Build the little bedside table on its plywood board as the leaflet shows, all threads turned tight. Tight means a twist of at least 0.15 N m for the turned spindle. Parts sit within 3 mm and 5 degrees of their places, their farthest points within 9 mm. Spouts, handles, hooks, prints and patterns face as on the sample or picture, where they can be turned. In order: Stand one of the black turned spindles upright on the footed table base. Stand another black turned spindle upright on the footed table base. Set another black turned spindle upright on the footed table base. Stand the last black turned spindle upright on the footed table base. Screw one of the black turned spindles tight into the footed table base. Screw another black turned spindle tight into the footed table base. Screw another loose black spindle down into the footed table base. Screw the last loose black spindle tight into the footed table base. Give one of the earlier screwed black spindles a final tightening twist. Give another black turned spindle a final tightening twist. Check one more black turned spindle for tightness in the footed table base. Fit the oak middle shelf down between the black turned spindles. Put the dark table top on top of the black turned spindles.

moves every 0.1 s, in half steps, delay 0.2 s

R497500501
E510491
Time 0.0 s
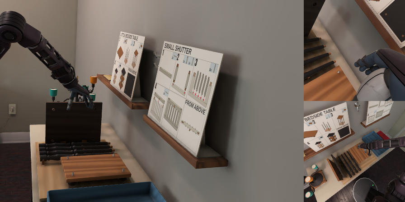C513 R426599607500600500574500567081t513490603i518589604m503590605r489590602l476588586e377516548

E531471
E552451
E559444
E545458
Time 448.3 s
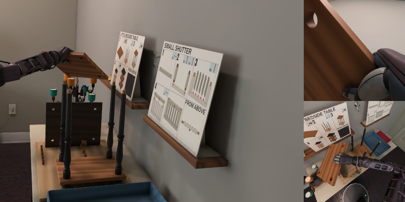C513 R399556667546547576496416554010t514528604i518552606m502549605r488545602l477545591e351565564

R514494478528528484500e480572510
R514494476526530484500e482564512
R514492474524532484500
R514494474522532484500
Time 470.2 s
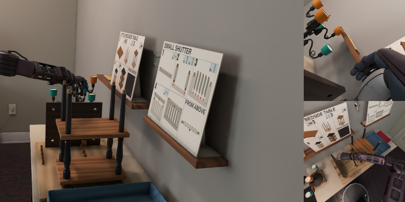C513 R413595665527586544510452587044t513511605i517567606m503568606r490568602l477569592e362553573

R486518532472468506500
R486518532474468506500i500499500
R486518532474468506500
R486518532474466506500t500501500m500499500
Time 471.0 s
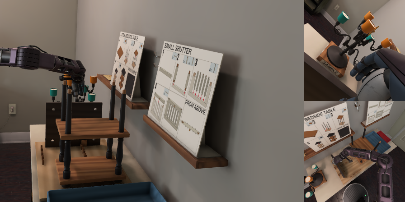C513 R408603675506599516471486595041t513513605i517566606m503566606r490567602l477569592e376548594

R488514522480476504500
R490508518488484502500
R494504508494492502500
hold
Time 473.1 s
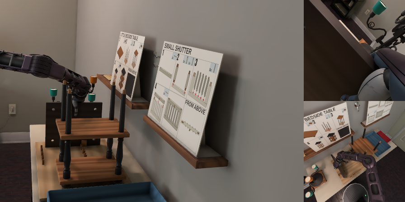C513 R406628680500600500453500588026t512520604i517558605m503558605r490558603l477560592e382559613

Rt500503500i500495500m500494500r500494500l500495500
Rt500504500i500495500m500494500r500494499l500495500
Ri500494500m500494500r500494499l500495500
Rt500499500i500499500m500496500r500494500l500495500
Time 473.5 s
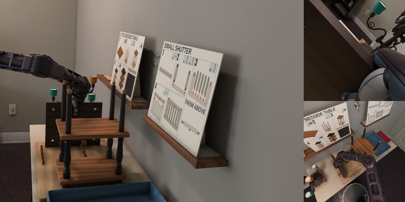C513 R406628680500600500453500588017t512524604i517553606m503552606r490551603l477555592e382559613

Rt502517495i500491497m500496498r500497500l500495500
Rt504534484i499483492m501493495r500496498
Rt507543473i499477488m501489493r501493497
Rt506541474
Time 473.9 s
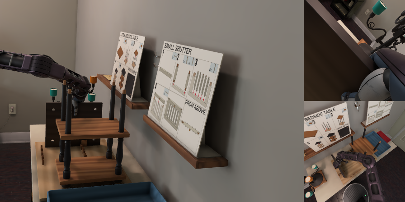C513 R406628680500600500453500588013t512523605i517550606m503548606r490546603l477548592e382559613

Rt506541475i500476488m500487494r501493497l500498500
Rt505540475i499475487m500486493r501492496
hold
Rl500498499
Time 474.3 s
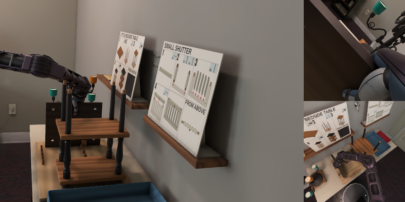C513 R406628680500600500453500588010t513527604i517550605m503549605r490547603l477547592e382559613

hold
hold
Re496520490
Re494540486
Re492548484
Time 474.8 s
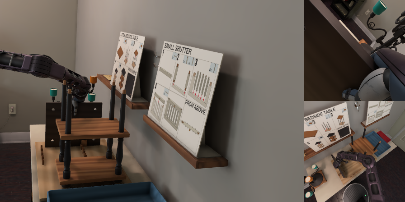C513 R406628680500600500452500588010t513527604i518550605m501548605r490547602l477545591e382559613

Re492546488
Re492544492
Re490550496
Re488548496
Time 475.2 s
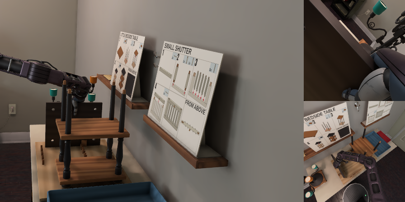C513 R406628680500600500452500588010t513527604i518550605m501548605r490547602l477545591e381567610

R498488500
R498472498500500500500
R498448500
R498424502
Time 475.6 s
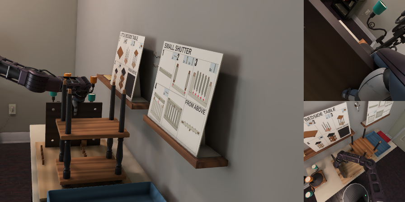C513 R406628680500600500452501588010t513526604i518550605m501548605r490547602l477545591e379575610

R494408500502502500500
R494406496504506500500t504541474l501499500
R492402490510510502500
R490398484516514502500
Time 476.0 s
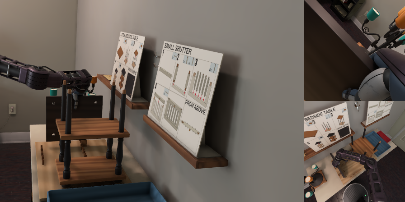C513 R406617680500600500452500588010t514526604i518550605m501548605r490546602l477545591e380570608

R488388476522520504500
R484380472524524504500t502541475r501495498l500499500
R484376468528526504500
R484378468530528502500e469468432
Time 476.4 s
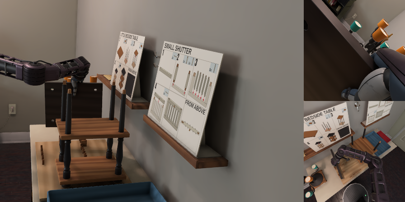C513 R405598677499600509461491592010t514526604i518550605m501547605r490545602l478544591e378564600

R486392468530528500500e465474434
R488406470530526498500e461482435
R490422472530526494500
R492434474530526492500
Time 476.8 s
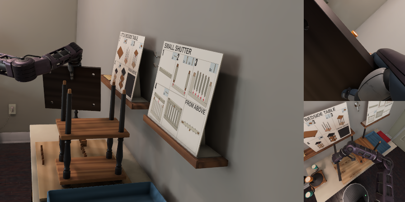C513 R403576671501596529479472594010t514526604i518550605m501547605r490546602l477544592e372559587

R494446474530524488500t501541475m503487493r500494497
R496456474530524486500
R498464476530524484500
R498468478530524484500
